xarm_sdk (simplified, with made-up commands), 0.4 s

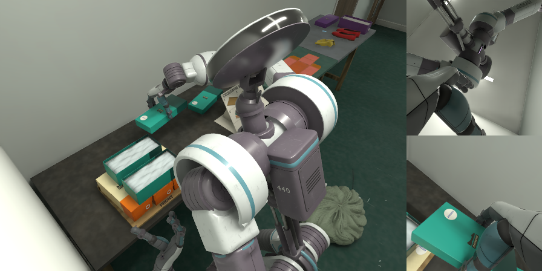R 685 -118 250, -7 -6 -100, 99 9 -7, 104, tips 26 -1 155, 30 124 154, 5 123 155. L 215 306 305, 56 16 82, 60 61 -52, 119, tips 21 14 152, 30 -130 154, 6 -130 154. Base. Camera -184 508 1100, 49 -52 -70, -73 -69 0
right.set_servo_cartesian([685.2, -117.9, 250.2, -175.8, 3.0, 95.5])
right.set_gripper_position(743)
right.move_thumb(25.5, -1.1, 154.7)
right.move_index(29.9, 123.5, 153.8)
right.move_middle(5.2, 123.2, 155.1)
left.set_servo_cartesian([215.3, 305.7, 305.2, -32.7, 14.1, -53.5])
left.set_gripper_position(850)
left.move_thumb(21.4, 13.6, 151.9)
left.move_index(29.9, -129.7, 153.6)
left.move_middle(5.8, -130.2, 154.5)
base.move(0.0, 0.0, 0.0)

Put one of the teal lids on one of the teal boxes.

right.set_servo_cartesian([657.5, -5.6, 275.2, -174.8, 3.5, 93.1])
right.set_gripper_position(637)
right.move_thumb(26.5, 13.3, 156.0)
right.move_index(30.1, 114.3, 155.6)
right.move_middle(5.0, 116.6, 155.5)
left.set_servo_cartesian([215.1, 305.9, 305.1, -32.6, 14.2, -53.5])
left.move_thumb(21.3, 13.5, 151.9)
left.move_index(29.9, -129.5, 153.6)
left.move_middle(5.8, -130.1, 154.5)
base.move(0.1, 0.0, 0.0)
